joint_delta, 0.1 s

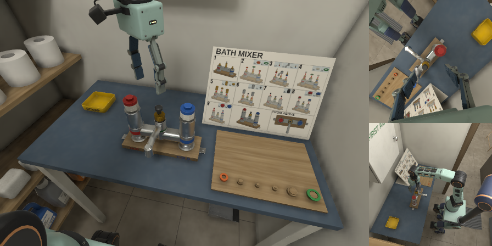R joints -23 11 -33 103 6 69 24, 457 -44 268, 0 0 -100, 57 82 0, 88. Torso joints 319. Base. Camera 62 -217 528, 69 12 -71, 19 -98 2

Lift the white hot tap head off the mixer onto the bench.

R458497488504502505764472 B500500500
